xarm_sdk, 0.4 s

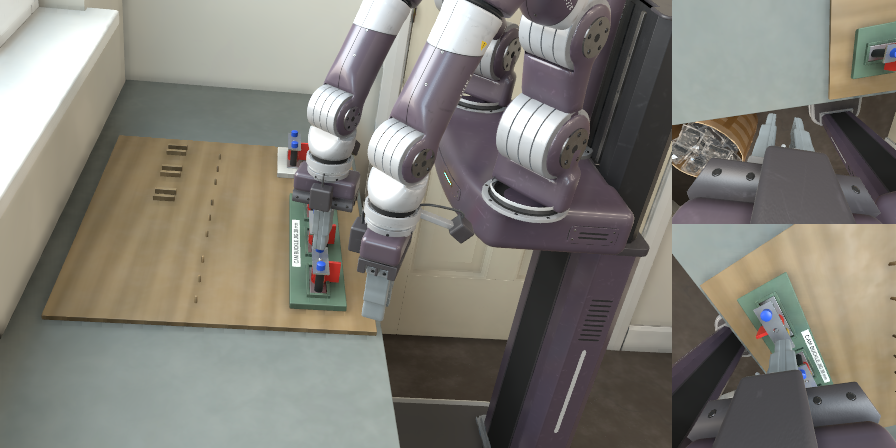R 351 130 88, -1 0 -100, 96 -27 -1, 0. L 290 367 145, 0 -1 -100, -34 -94 0, 24. Base. Camera 448 1184 759, -9 -85 -52, -99 5 11
right.set_servo_cartesian([351.5, 130.1, 88.0, -179.7, 0.1, 74.6])
right.set_gripper_position(0)
left.set_servo_cartesian([290.0, 366.8, 145.3, 179.7, -0.2, -19.7])
left.set_gripper_position(215)
base.move(0.0, 0.0, 0.0)

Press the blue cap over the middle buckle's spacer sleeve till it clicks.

right.set_servo_cartesian([353.1, 79.0, 96.0, -179.5, 0.3, 74.6])
left.set_servo_cartesian([291.1, 366.3, 145.8, 179.8, -0.1, -19.7])
base.move(0.1, 0.0, 0.0)
